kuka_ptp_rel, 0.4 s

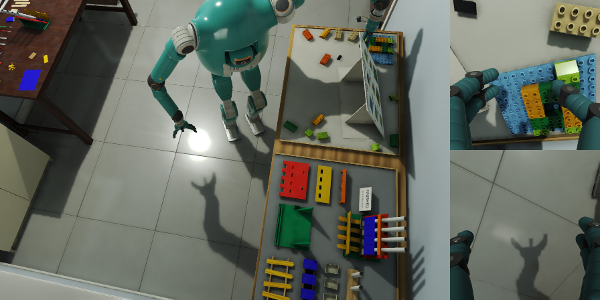R joints 8 44 -59 59 -150 17 131, 72 -418 341, 0 -1 -100, 1 100 -1, 126, tips 0 -75 146, 12 74 147, -12 74 147. L joints 91 135 -114 95 -57 55 95, 192 668 853, 8 -8 -99, -66 74 -11, 65, tips 0 41 145, 12 -40 147, -12 -40 146. Torso joints 426. Base. Camera 1179 -291 2304, -41 4 -91, 31 94 -10

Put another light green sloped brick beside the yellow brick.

R: PTP_REL {A1 -0.53, A2 -0.01, A3 0.78, A4 0.53, A5 -1.03, A6 0.33, A7 0.36}
L: PTP_REL {A1 0.24, A2 0.12, A3 -0.49, A4 -0.33, A5 0.36, A6 -0.06, A7 -0.69}
L: GRIP(64.8)
SET_base({forward 22.9, left -12.1, turn_left 0.16})
